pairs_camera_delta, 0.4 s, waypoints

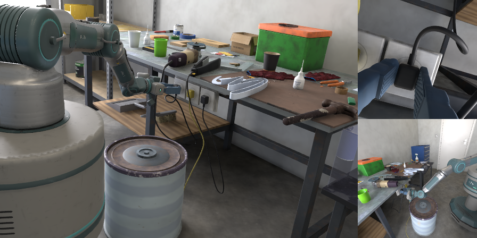R -25 -143 1628, 74 -1 67, -64 -32 70, 29. Camera 1078, 7 -93 -37

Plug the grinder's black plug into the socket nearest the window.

position x=+7 y=-3 z=+6 rotation rx=-0.1 ry=+0.0 rz=+0.3 grip=-29
